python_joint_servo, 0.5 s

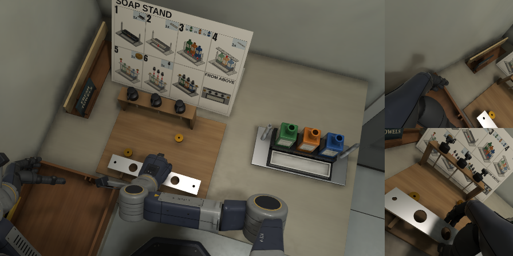R joints 3 40 -92 87 2 -91 98, 396 56 50, 2 0 -100, 98 -18 2, 38, tips 15 20 124, 24 73 126, 7 73 125, -10 40 59, -21 40 53. L joints 39 -8 6 134 22 -98 44, 340 304 197, 36 -56 -75, -44 -81 39, 96, tips 15 12 123, 21 -106 124, 4 -106 125, -13 -107 122, -28 -104 102. Torso joints 670. Base. Camera 173 -94 1072, 35 5 -94, 11 -99 -1
right.servo_j([0.047, 0.699, -1.609, 1.512, 0.043, -1.594, 1.715])
right.gripper.move(0.038)
right.move_thumb(0.015, 0.020, 0.124)
right.move_index(0.024, 0.073, 0.126)
right.move_middle(0.007, 0.073, 0.125)
right.move_ring(-0.010, 0.040, 0.059)
right.move_little(-0.021, 0.040, 0.053)
left.servo_j([0.676, -0.138, 0.097, 2.336, 0.383, -1.711, 0.773])
left.gripper.move(0.096)
left.move_thumb(0.015, 0.012, 0.123)
left.move_index(0.021, -0.106, 0.124)
left.move_middle(0.004, -0.106, 0.125)
left.move_ring(-0.013, -0.107, 0.122)
left.move_little(-0.028, -0.104, 0.102)
torso.move(0.670)
base.move(0.000, 0.000, 0.000)

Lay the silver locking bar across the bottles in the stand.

right.servo_j([0.209, 0.787, -1.603, 1.746, 0.124, -1.720, 1.599])
right.gripper.move(0.024)
right.move_thumb(0.017, 0.045, 0.118)
right.move_index(0.023, 0.060, 0.123)
right.move_middle(0.006, 0.061, 0.121)
right.move_ring(-0.011, 0.042, 0.056)
right.move_little(-0.021, 0.041, 0.051)
left.servo_j([0.676, -0.135, 0.097, 2.339, 0.382, -1.716, 0.775])
torso.move(0.669)
